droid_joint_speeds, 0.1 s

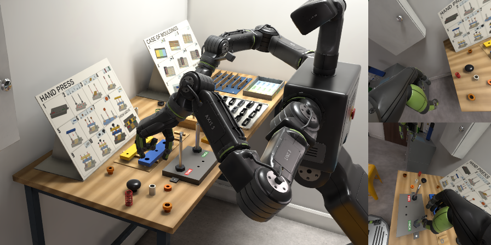R joints 99 34 -86 111 97 -58 25, 399 14 181, -20 10 -98, 54 84 -2, 27, tips 15 25 125, 21 68 126, 4 68 125, -13 68 122, -27 70 109. L joints 126 98 -92 130 79 -94 48, 342 420 231, 0 -1 -100, -94 -34 0, 26, tips 15 -18 124, 15 -75 125, 6 -43 74, -10 -40 66, -22 -39 60. Torso joints 340. Base. Camera -176 1340 828, 39 -81 -43, -90 -44 2

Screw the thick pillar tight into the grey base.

[-0.28, -0.48, 0.35, -1.06, 1.18, -0.92, -2.18, 0.71, 0.000, 0.000, 0.000, 0.000, 0.000, 0.000, 0.000, 0.000, 0.000, 0.000, 0.000, 0.000, 0.000, 0.000, 0.000, 0.02, -0.01, 0.02, -0.03, 0.02, -0.02, -0.02, 0.73, 0.000, 0.000, 0.000, 0.000, 0.000, 0.000, 0.000, 0.000, 0.000, 0.000, 0.000, 0.000, 0.000, 0.000, 0.000, -0.012, 0.000, 0.000, 0.00]
